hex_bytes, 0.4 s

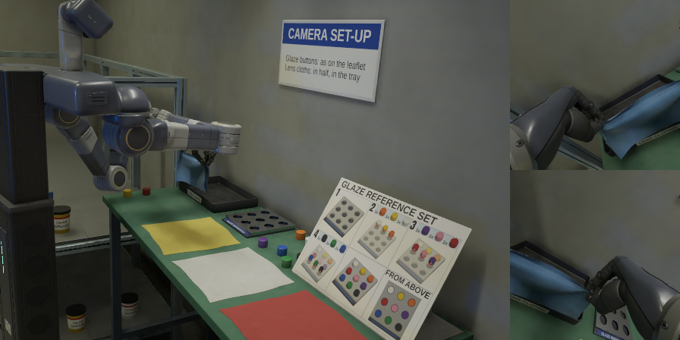R -148 440 1723, 25 94 23, 82 -33 46, 0, tips 16 30 123, 23 45 124, 6 45 124, -10 43 56, -22 42 51. L -255 431 1895, 32 94 11, -79 33 -51, 0, tips 17 -35 123, 24 -45 124, 5 -38 120, -10 -43 56, -22 -42 51. Base. Camera 627, 2 26 97, 100 -6 0

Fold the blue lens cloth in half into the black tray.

83CA5C8EB7937F07F6FFF8008008008008008008008008008008008008008008007C859B8D28798197F4FFF800800800800800800800800800800800800800800800800800800
